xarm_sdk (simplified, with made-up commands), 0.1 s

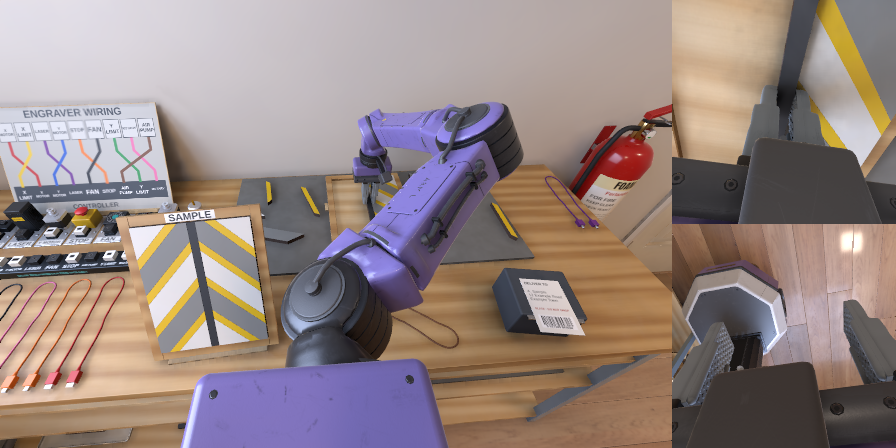R 377 -312 146, 0 0 -100, 0 -100 0, 94. L 196 733 37, 0 0 -100, 100 1 0, 13. Base. Head 86 45. Camera 56 81 593, 5 71 -71, 100 -7 0
right.set_servo_cartesian([376.9, -312.1, 146.0, 180.0, 0.0, 0.0])
right.set_gripper_position(850)
left.set_servo_cartesian([195.9, 732.5, 37.3, 179.9, 0.2, 90.4])
left.set_gripper_position(119)
base.move(0.0, 0.0, 0.0)
head.move(86.0, 45.0)

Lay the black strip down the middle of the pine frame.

right.set_servo_cartesian([377.0, -312.0, 146.0, 180.0, 0.0, 0.0])
left.set_servo_cartesian([195.9, 732.7, 37.0, 179.8, 0.2, 90.3])
left.set_gripper_position(182)
